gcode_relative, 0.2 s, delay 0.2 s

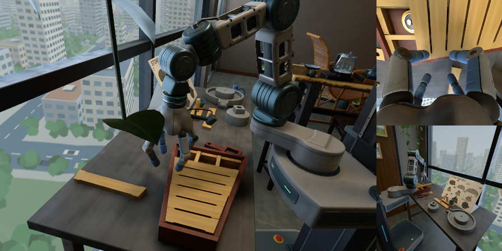R 510 35 99, -1 1 -100, 88 47 0, 69, tips 0 -44 158, 44 0 157, 0 44 157, -44 0 157. Base. Camera 540 571 482, -11 -88 -46, -99 8 10

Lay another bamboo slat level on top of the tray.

G91 G1 X58.7 Y6.8 Z-2.6 A-0.3 B-0.1 C-0.7 S68.6
